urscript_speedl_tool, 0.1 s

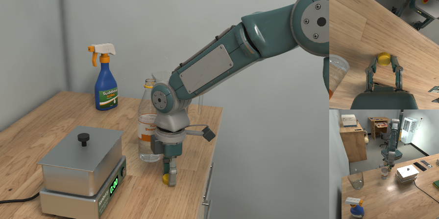R 19 478 737, 0 100 0, 31 0 -95, 31. Camera 1403, 1 39 92, 100 -2 0

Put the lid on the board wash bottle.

speedl(in_tool([0.000, 0.000, 0.000, 0.00, 0.00, 0.00]), a=5)
rq_move(255)
